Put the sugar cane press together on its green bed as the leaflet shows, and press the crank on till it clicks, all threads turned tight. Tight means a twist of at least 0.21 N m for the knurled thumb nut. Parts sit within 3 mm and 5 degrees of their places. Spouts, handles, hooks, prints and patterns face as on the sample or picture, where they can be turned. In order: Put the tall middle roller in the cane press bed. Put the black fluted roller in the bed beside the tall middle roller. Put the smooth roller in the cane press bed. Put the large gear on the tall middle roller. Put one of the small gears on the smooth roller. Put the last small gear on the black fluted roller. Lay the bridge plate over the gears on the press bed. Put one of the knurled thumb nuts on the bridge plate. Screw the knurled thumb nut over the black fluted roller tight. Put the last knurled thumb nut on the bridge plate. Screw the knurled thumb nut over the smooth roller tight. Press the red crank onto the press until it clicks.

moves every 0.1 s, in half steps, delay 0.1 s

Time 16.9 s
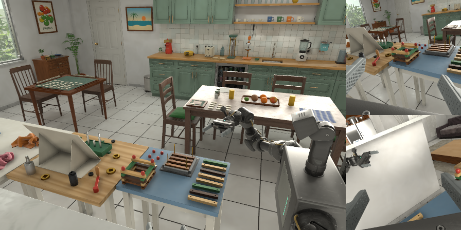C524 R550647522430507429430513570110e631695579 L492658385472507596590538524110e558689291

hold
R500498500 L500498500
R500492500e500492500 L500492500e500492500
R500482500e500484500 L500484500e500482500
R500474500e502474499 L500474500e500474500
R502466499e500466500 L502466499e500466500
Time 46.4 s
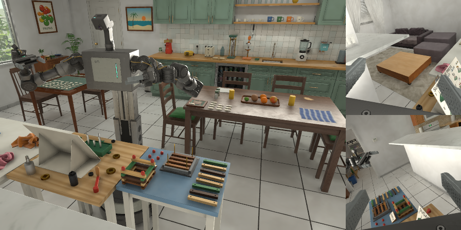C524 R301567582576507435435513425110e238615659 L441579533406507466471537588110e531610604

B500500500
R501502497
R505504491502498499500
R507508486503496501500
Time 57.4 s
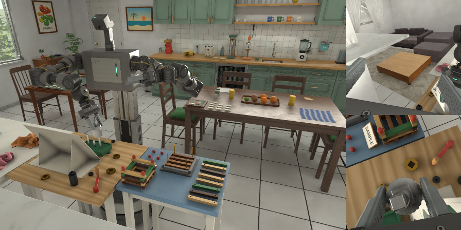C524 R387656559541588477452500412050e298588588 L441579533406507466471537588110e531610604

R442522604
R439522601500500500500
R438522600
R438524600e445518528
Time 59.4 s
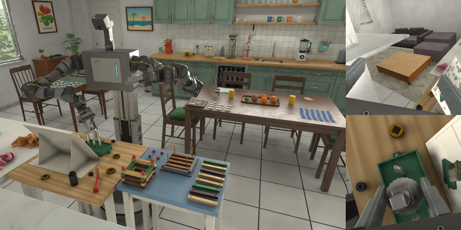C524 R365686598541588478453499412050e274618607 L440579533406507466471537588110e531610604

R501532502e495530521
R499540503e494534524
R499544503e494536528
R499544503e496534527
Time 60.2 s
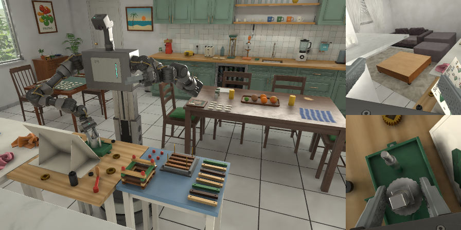C524 R364701598541588477453500412050e273629615 L440579533406507466471538588110e531610604

hold
hold
R500504500501500502512
hold
hold
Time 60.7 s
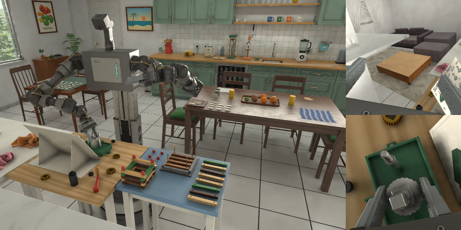C524 R364701598541588477453499412050e273629615 L440579533406507466471538588110e531610604

hold
R500500500500500500500
R496484501
R491466506
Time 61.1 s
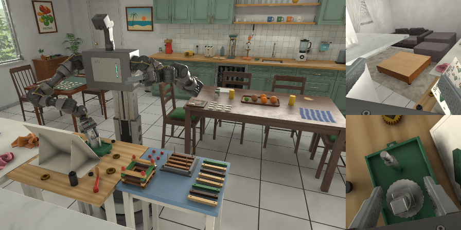C524 R365701598541588478453499412062e273629615 L441579533406507466471537588110e531610604

R476438510499498498500
R458424512499494496503
R429440517498488494500
R406472522496484491500e389464595
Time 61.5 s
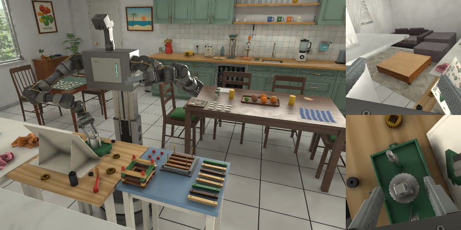C524 R359689600543588478455499411065e264620617 L441579533406507466471537588110e531610604

R391502524496482489500e383478630
R387514523495480487500e396478640
R388522522497478486500e418476631
R396522520497480486500e437470613
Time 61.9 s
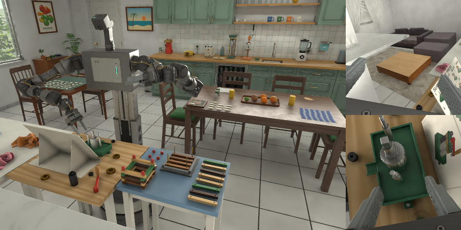C524 R338689605552583481466500406065e244615642 L440579533406507466471538588110e531610604

R412520516496484489500e456472586
R434514513496488491500
R464508508
R484504504
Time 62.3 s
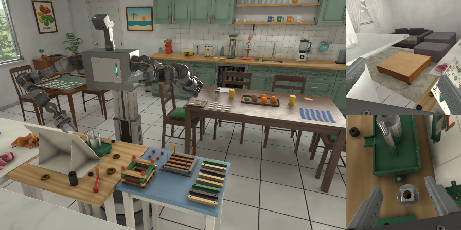C524 R322692608560579485476500403065e237611655 L441579533406507466471538588110e531610604

R498502501500498500500
R502500499
hold
L500500500
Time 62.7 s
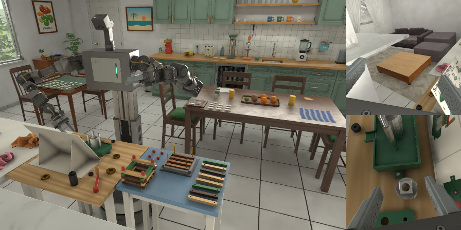C524 R321693608560579486478500403065e237611655 L441579533406507466471538588110e531610604

L495502498503500501500
L489506494503502503500
L484512487506502504500
R500500500 L477518481511502506500e487508484
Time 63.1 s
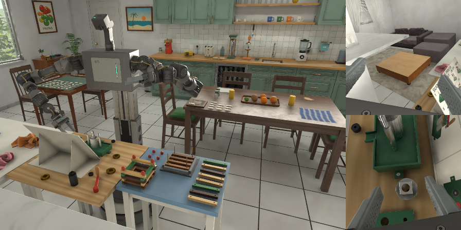C524 R321693608560579486477500403065e237611655 L439580532406506467471536589110e529611602

L468524478514504507500e482510477
L456528476516506509500e476514471
L447534474518506508500e468518463
L434540470521506509500e462518457
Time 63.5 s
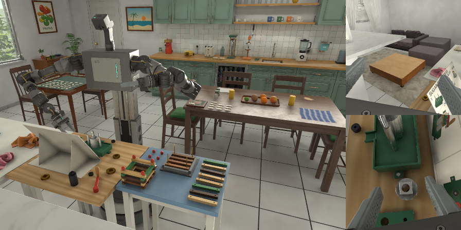C524 R321693608560579486478500403065e237611655 L432585528405505470472525593110e525613596

L424544470523508508500e458514452
L411548471524510506500e453508447
L404550474524510501500e448504443
L393556480523510499500e442500439
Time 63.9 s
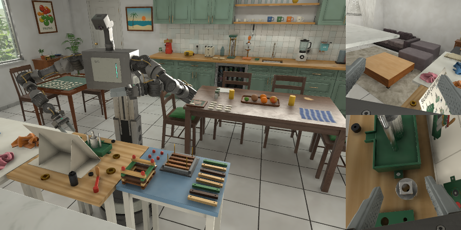C524 R321693608560579486477500403065e237611655 L417594522403504476477509597110e515616586

L386558485524512495500e437494439
L382562490522512491500e435484438
L382564495521510487500e433476438
L384568501518510484500e432470441
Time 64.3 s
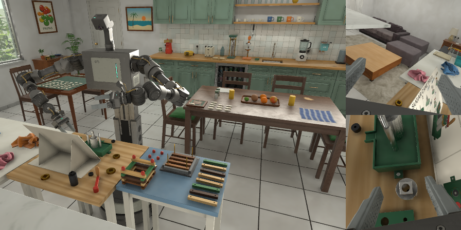C524 R321693608560579486477500403065e237611655 L394605519402511486485495599110e502613574

L391568502514510482500e431464445
L400570503512508476500e430456448
L415570501509506473500e432450452
L427568501504504473500e436446458
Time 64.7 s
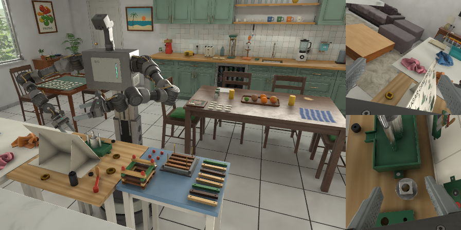C524 R321693608560579486477500403065e237611655 L373619519403525494490487599110e488605563

L440566496502502471500e436446463
L456560492497500471500e440444468
L469554486495498472500e447440474
L480546482494498474500e454446482
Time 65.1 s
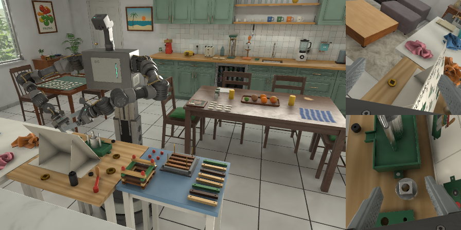C524 R321693608560579486477500403065e237611655 L362632518410543495489488599110e476594557

L489540478493498477500e457452485
L498532477491498478500e464452491
L501524476493496481500e469458493
L503516480494496485500e474464493
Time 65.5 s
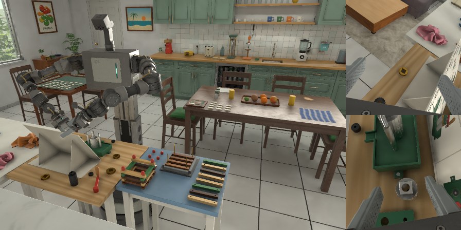C524 R321693608560579486477500403065e237611655 L360639514418556491487495599110e468585554

L506514483495496487500e481476495
L504506488494498491500e488482496
Le495494498
L501502497
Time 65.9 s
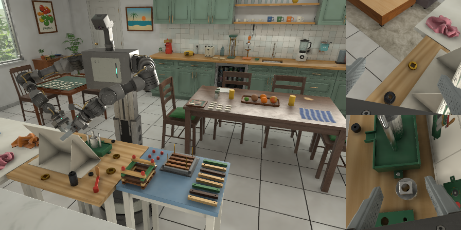C524 R321693608560579486478500403065e237611655 L361642511422562488484500599110e466582554

hold
hold
hold
L522494513500500500460
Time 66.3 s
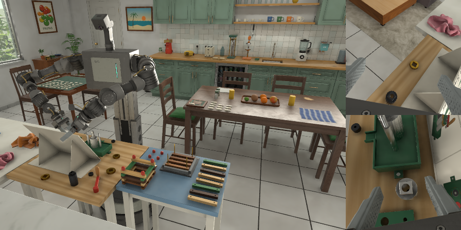C524 R321693608560579486478500403065e237611655 L361642511422562488484500599110e466582554

L549490526500500500460
L579484538500500500460
L596482548500500500463
L602486552
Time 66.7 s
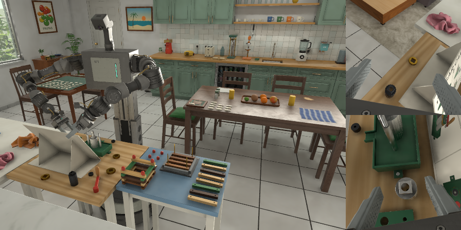C524 R321693608560579486478500403065e237611655 L371640516422562487484500599080e480580557

L593496549
L550534528e547512520
L501574502
L463600482
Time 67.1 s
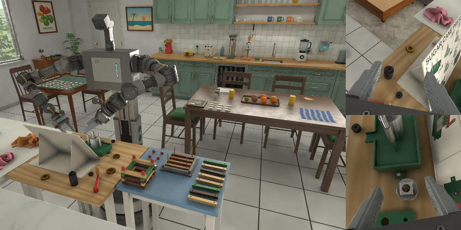C524 R322693608560579486478499403065e237611655 L386642524422561487484500599064e491582561

L449604475
L449602473
L452600476
L452598476
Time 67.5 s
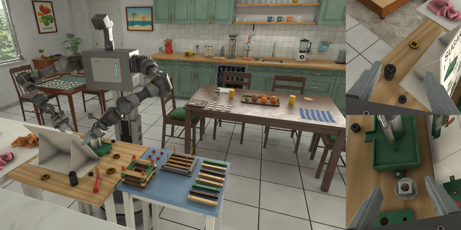C524 R321693608560579486477500403065e237611655 L376663518422562488485500599064e478595558

L450598477
L447600474
L449596473
L457580478
